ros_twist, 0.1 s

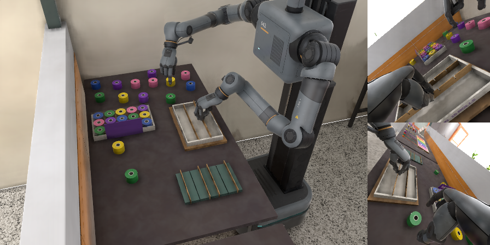R 464 -287 127, 0 -1 -100, 61 79 -1, 41, tips 17 7 124, 27 85 125, 6 44 75, -13 40 67. L 399 -45 47, 12 -4 -99, -98 13 -13, 0, tips 16 -41 123, 24 -53 125, 6 -52 124, -14 -43 56. Base. Camera 864 1023 997, -25 -72 -65, -94 34 -1

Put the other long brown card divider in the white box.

right_twist: {linear: {x: 0.000, y: 0.000, z: 0.000}, angular: {x: 0.00, y: 0.00, z: 0.00}}
right_gripper: {position: 0.040}
right_thumb: {thumb_x: 0.000, thumb_y: 0.000, thumb_z: 0.000}
right_index: {index_x: 0.000, index_y: 0.000, index_z: 0.000}
right_middle: {middle_x: 0.000, middle_y: 0.000, middle_z: 0.000}
right_ring: {ring_x: 0.000, ring_y: 0.000, ring_z: 0.000}
left_twist: {linear: {x: 0.001, y: -0.002, z: -0.021}, angular: {x: 0.00, y: 0.00, z: 0.00}}
left_gripper: {position: 0.000}
left_thumb: {thumb_x: 0.000, thumb_y: 0.000, thumb_z: 0.000}
left_index: {index_x: 0.000, index_y: 0.000, index_z: 0.000}
left_middle: {middle_x: 0.000, middle_y: 0.000, middle_z: 0.000}
left_ring: {ring_x: 0.000, ring_y: 0.000, ring_z: 0.000}
cmd_vel: {linear: {x: 0.000, y: 0.000}, angular: {z: 0.00}}
